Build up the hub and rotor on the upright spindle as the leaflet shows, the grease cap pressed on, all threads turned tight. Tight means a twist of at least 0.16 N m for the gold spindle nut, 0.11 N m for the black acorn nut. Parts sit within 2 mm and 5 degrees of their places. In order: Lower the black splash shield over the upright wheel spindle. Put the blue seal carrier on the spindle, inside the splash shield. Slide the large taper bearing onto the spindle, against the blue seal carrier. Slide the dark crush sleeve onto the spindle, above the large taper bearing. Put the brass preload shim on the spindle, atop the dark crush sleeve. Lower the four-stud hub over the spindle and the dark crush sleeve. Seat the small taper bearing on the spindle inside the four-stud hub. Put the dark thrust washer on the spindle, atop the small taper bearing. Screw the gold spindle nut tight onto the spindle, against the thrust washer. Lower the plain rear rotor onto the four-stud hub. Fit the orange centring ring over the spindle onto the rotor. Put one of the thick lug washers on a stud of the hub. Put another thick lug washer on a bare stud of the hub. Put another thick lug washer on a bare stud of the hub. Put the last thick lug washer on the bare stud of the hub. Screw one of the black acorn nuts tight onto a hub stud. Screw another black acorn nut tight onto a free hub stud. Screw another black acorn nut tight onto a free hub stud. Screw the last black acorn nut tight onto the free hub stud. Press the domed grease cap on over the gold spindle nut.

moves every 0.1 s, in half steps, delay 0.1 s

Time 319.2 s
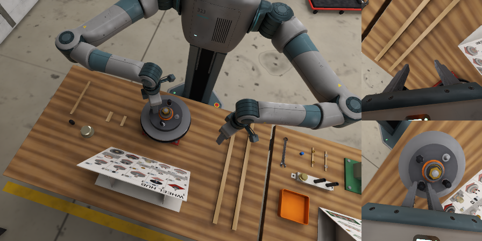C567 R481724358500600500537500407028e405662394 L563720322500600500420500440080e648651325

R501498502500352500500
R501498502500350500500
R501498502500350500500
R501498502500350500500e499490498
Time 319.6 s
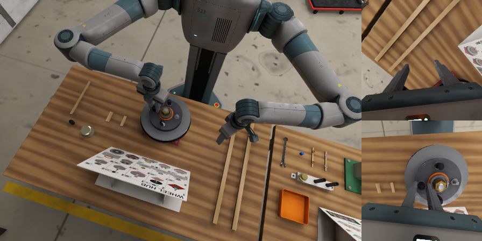C567 R481724358500600500596500471028e405660394 L563720322500600500420500440080e648651325

R501498502500350500500
R501498502500350500500
R501498504500350500500e499486498
R501498504500350500500
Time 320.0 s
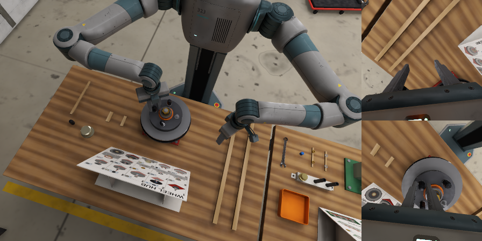C567 R481724358500600500587500549028e404658393 L563720322500600500420500440080e648651325

R501498502500350500500
R499498502500350500500
R499498502500352500500
R499498502500352500500e496486501
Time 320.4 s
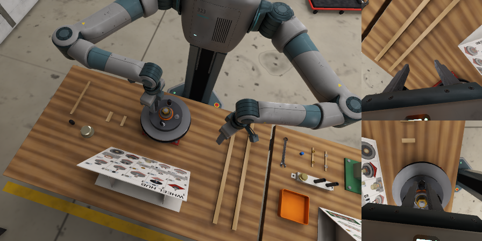C567 R481724358500600500534500594028e404657393 L563720322500600500420500440080e648651325

R501498502500350500500
R501498502500350500500
R501496502502350499500
R501498502502350499500
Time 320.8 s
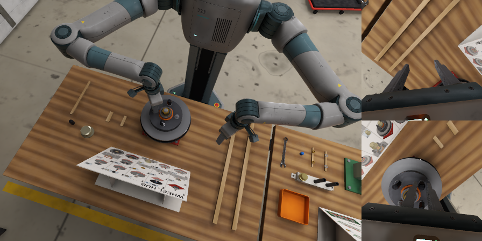C567 R481724358500600500447500585028e404655393 L563720322500600500420500440080e648651325

R501498502500350500500e501488498
R501498502500350500500
R501498504500350500500
R501498502500350500500
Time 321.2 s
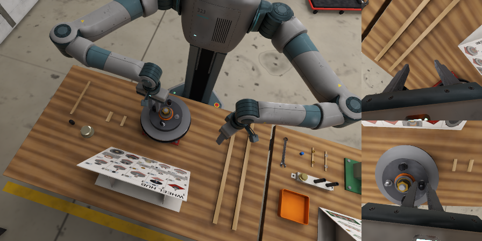C567 R481724358500600500402500521028e404653393 L563720322500600500420500440080e648651325

R501498502500358500500
R501498502500396500500
R501498502500440500500
hold
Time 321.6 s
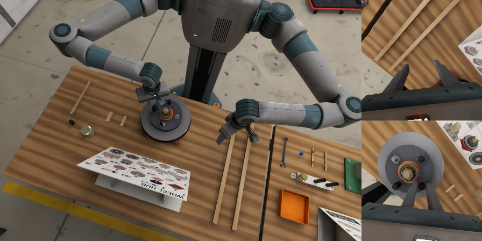C567 R481724358500600500407500463028e404653393 L563720322500600500420500440080e648651325

R501498502500490500472
hold
hold
hold
